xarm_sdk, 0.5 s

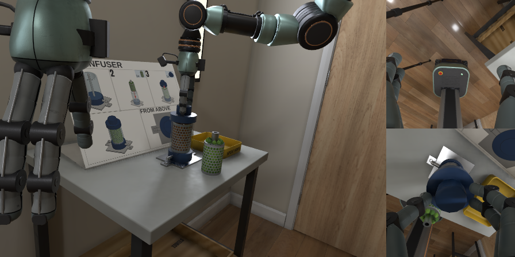R 460 -434 162, 0 0 -100, -18 -98 0, 51, tips 0 -35 146, 12 33 147, -12 34 146. L 622 30 188, 0 0 -100, 0 -100 0, 126, tips 0 75 145, 12 -74 147, -12 -74 147. Base. Camera 534 277 297, -14 -95 -27, -99 12 9
right.set_servo_cartesian([460.5, -433.8, 162.0, -179.9, 0.0, -10.4])
right.set_gripper_position(346)
right.move_thumb(0.0, -35.0, 145.6)
right.move_index(11.5, 33.4, 146.6)
right.move_middle(-11.5, 33.6, 146.4)
left.set_servo_cartesian([622.1, 30.3, 187.5, -179.9, 0.2, 0.0])
left.set_gripper_position(850)
left.move_thumb(0.0, 75.1, 145.4)
left.move_index(11.5, -74.1, 146.5)
left.move_middle(-11.5, -74.1, 146.5)
base.move(0.0, 0.0, 0.0)

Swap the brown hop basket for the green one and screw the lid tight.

right.set_servo_cartesian([460.6, -434.1, 162.0, -180.1, 0.1, -75.9])
right.set_gripper_position(187)
right.move_thumb(0.0, -23.0, 145.5)
right.move_index(11.5, 21.4, 146.6)
right.move_middle(-11.5, 21.4, 146.4)
left.set_servo_cartesian([622.2, 30.3, 187.6, -179.9, 0.1, 0.0])
base.move(0.1, 0.0, 0.0)
